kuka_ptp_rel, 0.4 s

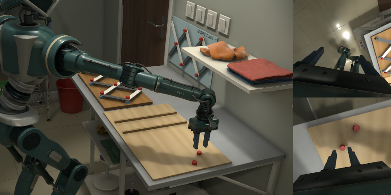R joints 91 80 -116 26 113 -79 59, 273 -788 54, 0 0 -100, -91 42 0, 35. L joints 123 81 -97 120 -72 110 -113, 331 358 253, 0 0 -100, 42 -91 0, 110. Torso joints 323. Base. Camera -916 -1443 862, 71 57 -42, 65 -76 7

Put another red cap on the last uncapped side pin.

R: PTP_REL {A1 -3.51, A2 -1.01, A3 0.44, A4 -1.58, A5 2.84, A6 1.11, A7 -0.95}
L: PTP_REL {A1 -0.02, A2 -0.12, A3 -0.02, A4 -0.05, A5 0.01, A6 -0.02, A7 0.05}
